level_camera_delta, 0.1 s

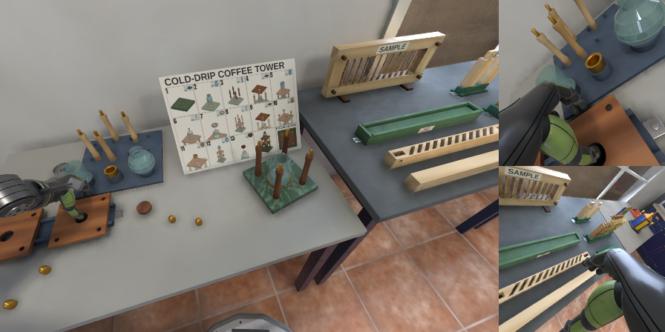R 532 211 410, 0 100 -1, 66 0 75, 96, tips 15 -12 123, 21 106 124, 4 106 125, -13 107 122, -28 104 102. L -465 549 341, 0 100 0, 29 0 -96, 60, tips 15 -9 124, 24 -84 126, 6 -84 125, -10 -40 66, -21 -39 59. Base. Camera 1303, 0 75 66, 100 0 0

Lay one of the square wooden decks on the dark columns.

R500500500500500500500t500500500 L500507500500500500499t500500500i500500500r500500499l499500500 B500500500
